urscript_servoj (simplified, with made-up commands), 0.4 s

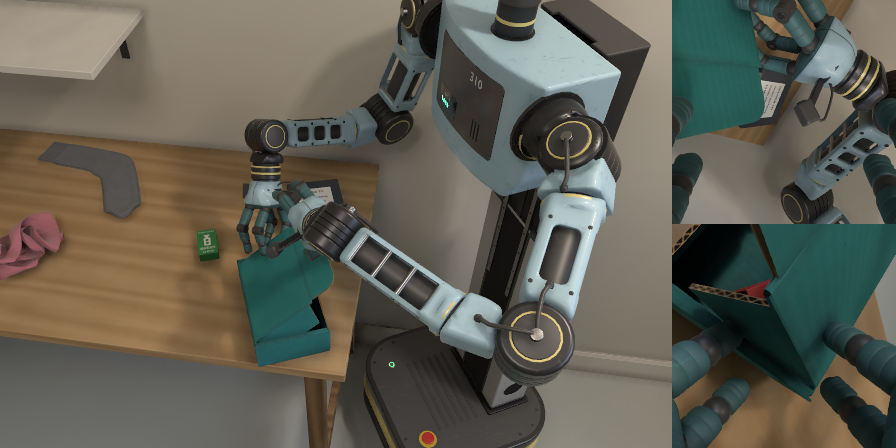R joints 6 11 -10 105 40 -86 -23, 467 -101 99, 23 53 -82, 70 50 52, 42, tips 19 -30 131, 19 29 131, -19 30 131, -19 -29 131. L joints 54 49 -65 116 -82 52 -23, 414 2 253, 0 -79 -61, 28 -59 76, 99, tips 19 58 131, 19 -58 131, -19 -58 131, -19 57 131. Torso joints 786. Base. Camera 619 764 1031, -23 -66 -71, -94 34 0
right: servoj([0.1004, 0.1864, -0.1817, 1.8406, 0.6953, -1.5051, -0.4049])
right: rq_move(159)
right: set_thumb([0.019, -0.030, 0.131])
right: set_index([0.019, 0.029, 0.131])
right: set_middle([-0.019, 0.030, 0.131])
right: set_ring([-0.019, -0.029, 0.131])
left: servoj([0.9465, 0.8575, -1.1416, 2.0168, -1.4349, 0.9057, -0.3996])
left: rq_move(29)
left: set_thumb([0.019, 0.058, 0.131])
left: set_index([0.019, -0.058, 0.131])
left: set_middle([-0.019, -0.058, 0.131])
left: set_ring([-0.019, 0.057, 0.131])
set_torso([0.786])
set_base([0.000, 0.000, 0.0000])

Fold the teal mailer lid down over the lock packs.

right: servoj([0.1074, 0.2017, -0.1616, 1.8585, 0.7149, -1.5343, -0.4028])
right: rq_move(166)
right: set_thumb([0.018, -0.030, 0.131])
right: set_index([0.019, 0.026, 0.131])
right: set_ring([-0.019, -0.030, 0.131])
left: servoj([0.8928, 0.8880, -1.1733, 2.0748, -1.4941, 0.8482, -0.3867])
left: rq_move(27)
left: set_ring([-0.019, 0.059, 0.131])
set_base([0.000, 0.000, -0.0003])
